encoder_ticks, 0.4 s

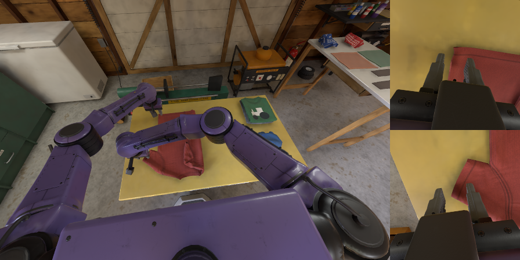R joints 85 -23 67 65 -75 -76 114, 398 223 44, 17 8 -98, 0 -100 -8, 38. L joints 77 18 86 50 -77 -80 58, 671 153 49, 17 -1 -98, -1 -100 1, 36. Torso joints 785. Base. Head -8 58. Camera 119 -9 686, 53 -7 -85, -14 -99 0
3012,1783,2813,2786,1196,1178,3349,38,2926,2253,3031,2622,1167,1133,2705,36,785,0,0,2048,1958,2707

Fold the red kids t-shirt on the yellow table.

2883,1818,2943,2785,1065,1046,3370,38,2926,2253,3031,2622,1167,1133,2705,36,785,0,0,2048,1958,2706
